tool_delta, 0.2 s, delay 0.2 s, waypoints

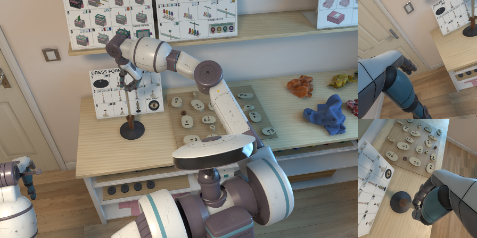R -262 996 1168, -45 89 3, 89 45 -5, 7, tips 19 41 153, 30 71 155, 6 66 153. L -581 1045 634, 0 100 0, 38 0 -93, 119, tips 22 14 152, 30 -130 154, 6 -130 154. Base. Camera 2150, 1 73 68, 100 -1 0

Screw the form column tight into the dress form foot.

R502501500500484468502t500499500i500501500m500502500 L500500500500500500500 B500500500
